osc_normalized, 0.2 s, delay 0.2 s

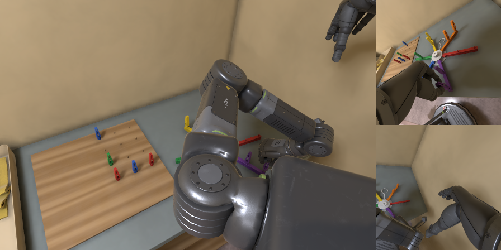R 436 44 505, -1 0 -100, 100 0 -1, 96, tips 15 -12 123, 21 106 124, 4 106 125, -13 107 122, -28 104 102. L 405 84 85, 3 -3 -100, -28 -96 2, 3, tips 15 -33 124, 16 -56 126, 6 -45 63, -10 -42 56, -22 -42 51. Base. Camera -176 200 741, 69 21 -69, 33 -94 4

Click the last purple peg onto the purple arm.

[-0.001, -0.002, 0.001, 0.000, 0.000, 0.000, -1.00, 0.000, 0.000, 0.000, 0.000, 0.000, 0.000, 0.000, 0.000, 0.000, 0.000, 0.000, 0.000, 0.000, 0.000, 0.000, -0.001, -0.002, 0.000, 0.000, 0.000, 0.000, 0.99, 0.000, 0.000, 0.000, 0.000, 0.000, 0.000, 0.000, 0.000, 0.000, 0.000, 0.000, 0.000, 0.000, 0.000, 0.000, 0.000, 0.000, 0.000]
